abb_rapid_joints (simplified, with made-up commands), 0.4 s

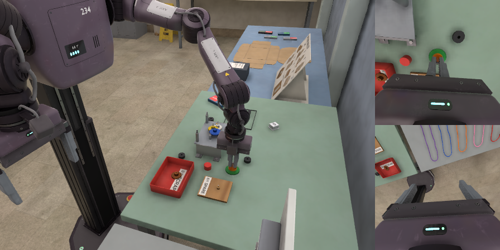R joints -16 127 18 115 -72 31 131, 417 -359 359, 0 0 -100, 0 -100 0, 110. L joints 79 15 -118 53 -59 9 56, 577 160 34, 0 0 -100, 98 21 0, 7. Torso joints 865. Base. Camera 845 -512 711, -46 68 -58, 85 53 -5
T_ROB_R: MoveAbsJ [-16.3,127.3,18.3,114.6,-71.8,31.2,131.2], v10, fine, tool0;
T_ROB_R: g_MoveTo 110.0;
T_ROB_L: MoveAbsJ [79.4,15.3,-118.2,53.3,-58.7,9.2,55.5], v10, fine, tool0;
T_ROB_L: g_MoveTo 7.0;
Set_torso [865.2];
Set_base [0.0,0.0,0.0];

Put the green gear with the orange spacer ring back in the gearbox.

T_ROB_R: MoveAbsJ [-16.2,127.3,18.3,114.7,-71.9,31.2,131.2], v10, fine, tool0;
T_ROB_L: MoveAbsJ [80.9,16.7,-117.4,56.0,-59.9,8.6,56.2], v30, fine, tool0;
T_ROB_L: g_MoveTo 0.0;
Set_base [0.0,-0.1,0.0];
